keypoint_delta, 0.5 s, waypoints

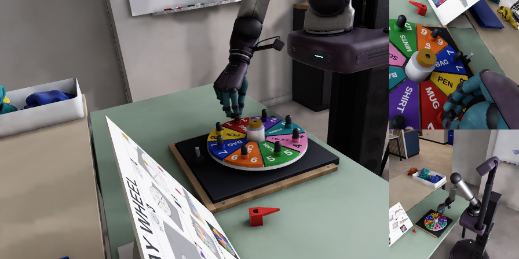R 73 366 804, 0 100 0, -58 -1 -81, 7, tips 15 35 124, 24 57 125, 6 57 125, -10 43 56, -22 42 51. Base. Camera 448, -6 45 89, 99 12 0

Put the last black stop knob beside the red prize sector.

R500500500512499517488499483t500490500i500511500m500511500r500499503l500500503 B500500500
